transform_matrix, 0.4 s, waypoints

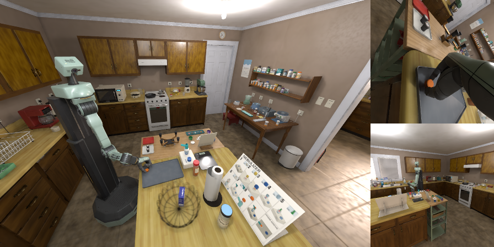R 565 -16 934, 29 0 -96, 3 100 1, 14, tips 19 31 149, 21 76 150, 8 52 89, -13 48 80. Base. Camera 1127 -621 1822, -28 83 -49, 94 33 1
matrix: -0.955 0.033 0.294 0.565 0.034 0.999 -0.003 -0.016 -0.294 0.007 -0.956 0.934; gripper: 0.014; thumb: 0.019 0.031 0.149; index: 0.021 0.076 0.150; middle: 0.008 0.052 0.089; ring: -0.013 0.048 0.080
base: 0.000 0.000 0.000

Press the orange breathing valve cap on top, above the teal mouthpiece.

matrix: -0.956 0.033 0.293 0.566 0.033 0.999 -0.004 -0.013 -0.293 0.005 -0.956 0.948; gripper: 0.000; thumb: 0.020 0.046 0.145; index: 0.022 0.064 0.147; middle: 0.008 0.052 0.082; ring: -0.013 0.048 0.073
base: 0.000 0.000 -0.001
